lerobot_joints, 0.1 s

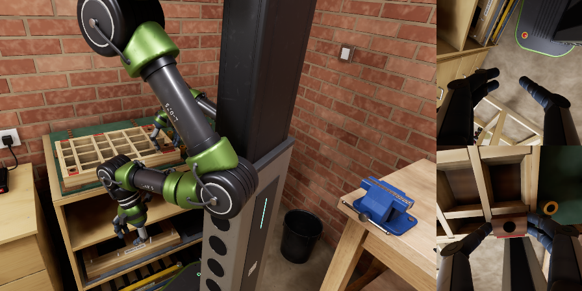R joints -10 -19 129 34 -88 125, 345 -115 933, -1 -1 -100, -34 -94 1, 55, tips 0 -36 145, 12 36 147, -12 36 146. L joints 9 -48 128 0 -108 0, 133 229 834, 20 3 -98, -97 -15 -21, 32, tips 0 25 145, 12 -24 146, -12 -24 146. Torso joints 702. Base. Camera -417 563 1513, 51 -70 -49, -78 -62 7
{"right_j1.pos": -9.7, "right_j2.pos": -19.3, "right_j3.pos": 128.9, "right_j4.pos": 33.7, "right_j5.pos": -88.3, "right_j6.pos": 124.9, "right_grip.pos": 43, "right_thumb_x.pos": 0.0, "right_thumb_y.pos": -35.6, "right_thumb_z.pos": 145.0, "right_index_x.pos": 11.5, "right_index_y.pos": 36.1, "right_index_z.pos": 146.9, "right_middle_x.pos": -11.5, "right_middle_y.pos": 36.0, "right_middle_z.pos": 146.4, "left_j1.pos": 8.6, "left_j2.pos": -48.0, "left_j3.pos": 127.8, "left_j4.pos": 0.0, "left_j5.pos": -107.9, "left_j6.pos": 0.0, "left_grip.pos": 26, "left_thumb_x.pos": 0.0, "left_thumb_y.pos": 25.2, "left_thumb_z.pos": 145.4, "left_index_x.pos": 11.5, "left_index_y.pos": -24.2, "left_index_z.pos": 146.1, "left_middle_x.pos": -11.5, "left_middle_y.pos": -24.2, "left_middle_z.pos": 146.1, "t1.pos": 702.5, "forward.pos": 0.0, "left.pos": 0.0, "turn_left.pos": 0.0}

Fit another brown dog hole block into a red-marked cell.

{"right_j1.pos": -4.3, "right_j2.pos": -19.8, "right_j3.pos": 132.3, "right_j4.pos": 34.8, "right_j5.pos": -92.3, "right_j6.pos": 124.1, "right_grip.pos": 50, "right_thumb_x.pos": 0.0, "right_thumb_y.pos": -41.1, "right_thumb_z.pos": 145.1, "right_index_x.pos": 11.5, "right_index_y.pos": 42.2, "right_index_z.pos": 146.9, "right_middle_x.pos": -11.5, "right_middle_y.pos": 42.0, "right_middle_z.pos": 146.4, "left_j1.pos": 8.5, "left_j2.pos": -48.0, "left_j3.pos": 127.8, "left_j4.pos": 0.0, "left_j5.pos": -107.9, "left_j6.pos": 0.0, "left_grip.pos": 26, "left_thumb_x.pos": 0.0, "left_thumb_y.pos": 25.2, "left_thumb_z.pos": 145.3, "left_index_x.pos": 11.5, "left_index_y.pos": -24.5, "left_index_z.pos": 146.2, "left_middle_x.pos": -11.5, "left_middle_y.pos": -24.5, "left_middle_z.pos": 146.2, "t1.pos": 702.5, "forward.pos": 0.0, "left.pos": 0.0, "turn_left.pos": 0.0}
